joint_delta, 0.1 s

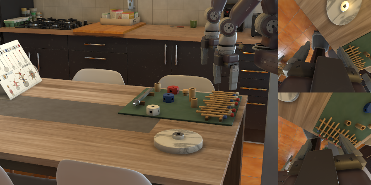R joints 21 6 22 129 0 23 -21, 303 -284 1014, 0 0 -100, 0 -100 0, 94. L joints -30 28 17 97 0 38 30, 416 -15 1003, 0 0 -100, 0 -100 0, 94. Torso joints 768. Base. Camera 1384 1300 1445, -40 -87 -29, -91 42 -1

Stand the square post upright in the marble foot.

R505495501505503497492500 L496495501505497498506500 B515499527
